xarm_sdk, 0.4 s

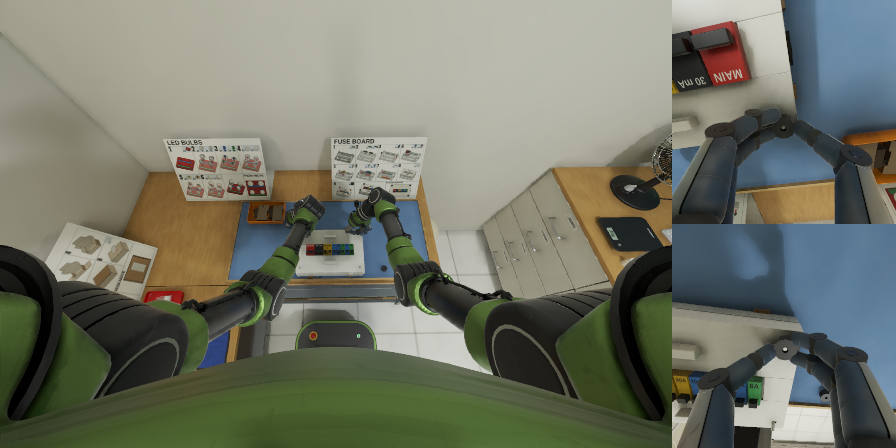R 536 -94 91, 0 -2 -100, 23 -97 1, 13, tips 0 -16 143, 12 16 145, -12 12 145. L 533 150 91, -1 -1 -100, 25 97 -1, 14, tips 0 18 143, 12 -12 145, -12 -14 145. Base. Head 0 63. Camera 97 -1 1027, 45 0 -89, 0 -100 0
right.set_servo_cartesian([535.6, -94.2, 90.7, 179.2, 0.3, 13.4])
right.set_gripper_position(90)
right.move_thumb(0.0, -16.4, 143.5)
right.move_index(11.5, 15.7, 145.4)
right.move_middle(-11.5, 12.5, 144.8)
left.set_servo_cartesian([533.4, 149.6, 90.8, -179.3, -0.3, 165.5])
left.set_gripper_position(92)
left.move_thumb(0.0, 17.6, 143.3)
left.move_index(11.5, -12.0, 145.2)
left.move_middle(-11.5, -14.2, 145.4)
base.move(0.0, 0.0, 0.0)
head.move(0.0, 62.9)

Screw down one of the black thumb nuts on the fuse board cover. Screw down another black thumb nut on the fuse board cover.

right.set_servo_cartesian([537.2, -93.6, 92.5, 179.8, -0.3, -45.5])
right.set_gripper_position(0)
right.move_thumb(0.0, -11.9, 142.0)
right.move_index(11.5, 11.7, 144.0)
right.move_middle(-11.5, 9.5, 143.3)
left.set_servo_cartesian([534.9, 150.2, 91.9, -179.9, 0.1, 106.8])
left.set_gripper_position(0)
left.move_thumb(0.0, 13.7, 141.8)
left.move_index(11.5, -8.9, 143.7)
left.move_middle(-11.5, -9.6, 144.4)
base.move(0.1, -0.2, 0.0)
head.move(0.1, 62.9)
